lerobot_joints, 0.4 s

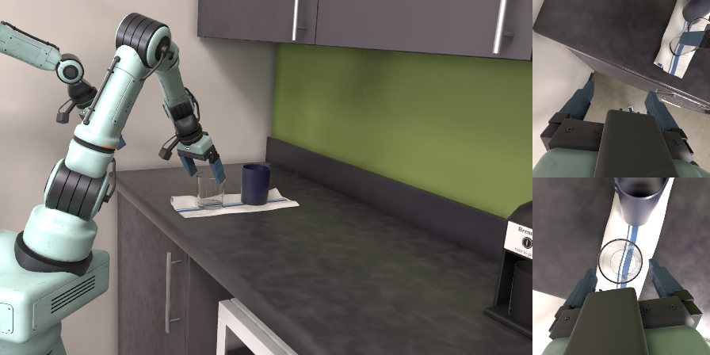R joints -24 7 -26 118 -53 29 56, 427 -279 1001, 46 -18 -87, -37 -93 0, 94. L joints -17 10 19 114 -36 38 22, 383 -13 1074, 42 -27 -87, -54 -84 0, 94. Torso joints 335. Camera -988 -802 1373, 94 23 -24, 26 -96 6
{"right_j1.pos": -23.7, "right_j2.pos": 7.1, "right_j3.pos": -26.3, "right_j4.pos": 118.3, "right_j5.pos": -53.1, "right_j6.pos": 29.4, "right_j7.pos": 56.2, "right_grip.pos": 100, "left_j1.pos": -16.7, "left_j2.pos": 10.2, "left_j3.pos": 19.1, "left_j4.pos": 114.1, "left_j5.pos": -35.8, "left_j6.pos": 38.0, "left_j7.pos": 21.7, "left_grip.pos": 100, "t1.pos": 335.3}

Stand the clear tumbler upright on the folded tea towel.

{"right_j1.pos": -29.7, "right_j2.pos": -7.8, "right_j3.pos": -19.6, "right_j4.pos": 120.8, "right_j5.pos": -51.4, "right_j6.pos": 47.4, "right_j7.pos": 55.4, "right_grip.pos": 100, "left_j1.pos": -16.7, "left_j2.pos": 10.2, "left_j3.pos": 19.1, "left_j4.pos": 114.1, "left_j5.pos": -35.8, "left_j6.pos": 38.0, "left_j7.pos": 21.7, "left_grip.pos": 100, "t1.pos": 335.3}
